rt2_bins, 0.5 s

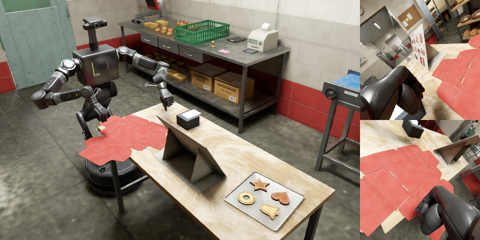R 434 -205 900, -15 -8 -99, 88 45 -17, 0, tips 21 44 80, 17 47 124, 6 43 74, -10 40 67, -22 39 60. L 661 155 949, 29 -11 -95, -91 26 -31, 0, tips 21 -44 81, 17 -47 124, 6 -44 75, -10 -40 66, -22 -39 60. Base. Camera 2104 -836 1879, -69 53 -50, 62 78 -4

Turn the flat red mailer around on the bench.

0 98 135 111 119 145 130 255 128 128 128 128 128 128 128 128 128 128 128 128 128 128 128 190 95 77 126 107 112 255 128 128 128 128 128 128 128 128 128 128 128 128 128 128 128 128 128 128
